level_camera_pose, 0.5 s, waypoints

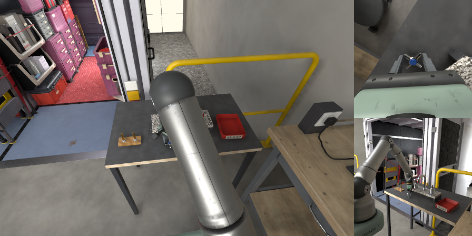R -37 714 538, 0 100 1, -79 0 61, 50. Base. Head -8 44. Camera 735, 0 70 72, 100 0 0
R491679384500600501421500561050 B500500500 E500500

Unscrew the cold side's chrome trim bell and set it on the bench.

R494633388500600500446500584066
